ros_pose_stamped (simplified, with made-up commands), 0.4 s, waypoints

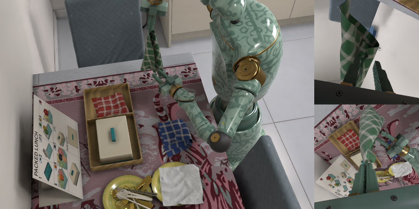R 471 -53 458, 23 22 -95, -93 32 -15, 2. L 452 3 205, 48 -88 0, 88 48 1, 28. Base. Camera 675 1277 1629, -10 -61 -79, -98 19 -1
right_pose: {position: {x: 0.4707, y: -0.0534, z: 0.4577}, orientation: {x: -0.581, y: 0.798, z: 0.021, w: 0.160}}
right_gripper: {position: 0.0023}
left_pose: {position: {x: 0.4524, y: 0.0035, z: 0.2052}, orientation: {x: 0.363, y: 0.606, z: -0.359, w: 0.610}}
left_gripper: {position: 0.0281}
base: {forward: 0.0000, left: 0.0000, turn_left: 0.000}

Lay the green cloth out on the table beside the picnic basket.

right_pose: {position: {x: 0.4707, y: -0.0535, z: 0.4578}, orientation: {x: -0.580, y: 0.798, z: 0.021, w: 0.160}}
right_gripper: {position: 0.0009}
left_pose: {position: {x: 0.4633, y: -0.0152, z: 0.2037}, orientation: {x: 0.363, y: 0.607, z: -0.358, w: 0.610}}
base: {forward: 0.0000, left: -0.0002, turn_left: 0.000}
